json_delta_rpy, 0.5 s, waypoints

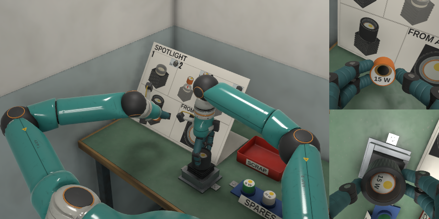R 546 79 98, 0 1 -100, 100 -4 0, 50, tips 0 -36 145, 12 31 146, -12 31 146. L 635 262 143, 76 3 -65, 4 -100 0, 28, tips 0 23 145, 12 -22 146, -12 -22 146. Base. Camera -413 -160 911, 78 29 -55, 35 -94 0

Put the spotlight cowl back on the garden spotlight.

{"right": {"position": {"x": -0.7, "y": -1.8, "z": 0.1}, "rotation": {"roll": -0.2, "pitch": 0.2, "yaw": -64.1}, "grip": 0.28, "thumb": {"thumb_x": 0.0, "thumb_y": 26.9, "thumb_z": -7.8}, "index": {"index_x": 0.0, "index_y": -22.1, "index_z": -6.1}, "middle": {"middle_x": 0.0, "middle_y": -23.6, "middle_z": -6.3}}, "left": {"position": {"x": -0.2, "y": -1.1, "z": 0.2}, "rotation": {"roll": 0.1, "pitch": 0.2, "yaw": 0.0}, "grip": 0.10, "thumb": {"thumb_x": 0.0, "thumb_y": -11.7, "thumb_z": -3.7}, "index": {"index_x": 0.0, "index_y": 9.3, "index_z": -2.4}, "middle": {"middle_x": 0.0, "middle_y": 10.0, "middle_z": -4.0}}, "base": {"forward": -0.3, "left": -0.2, "turn_left": 0.0}}
